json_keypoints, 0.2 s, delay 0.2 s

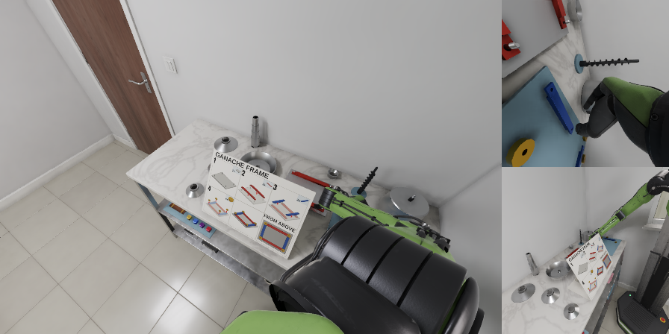R 138 -640 70, -71 -19 -68, 26 -97 0, 21, tips 15 22 124, 15 72 126, 6 44 74, -10 40 66. Base. Head -38 48. Camera 112 -49 805, 53 -41 -74, -62 -79 0
{"arm": {"points": [223.0, -616.7, 151.2, 132.6, -620.1, 69.7, 143.1, -659.3, 69.8], "thumb": [15.1, 22.3, 124.2], "index": [15.0, 71.8, 125.5], "middle": [6.1, 43.9, 73.9], "ring": [-9.9, 40.5, 65.7]}, "base": [0.0, 0.0, 0.000], "head": [-0.663, 0.839]}

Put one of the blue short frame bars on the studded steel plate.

{"arm": {"points": [221.2, -617.5, 145.0, 132.7, -620.1, 61.4, 143.2, -659.5, 61.5], "thumb": [15.4, 22.6, 124.2], "index": [14.8, 72.1, 125.5], "middle": [6.0, 44.1, 73.6], "ring": [-9.9, 40.5, 65.8]}}
